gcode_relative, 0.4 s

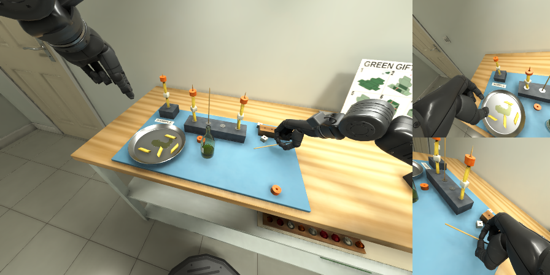R 456 -321 52, 1 25 -97, 100 5 2, 0, tips 18 37 106, 19 51 108, 7 44 68, -10 41 60, -21 40 54. L 507 128 251, 9 -24 -97, -94 -34 0, 9, tips 15 -30 124, 15 -64 126, 7 -44 74, -10 -40 66, -21 -39 60. Base. Head -8 35. Camera 162 -14 408, 71 -11 -70, -14 -99 2

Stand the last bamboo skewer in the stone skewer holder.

T1 G91 G1 X8.1 Y47.6 Z69.4 A-12.0 B-5.9 C6.6 S0.0
T2 G91 G1 X0.1 Y0.4 Z-0.1 A0.0 B0.0 C0.0 S9.5
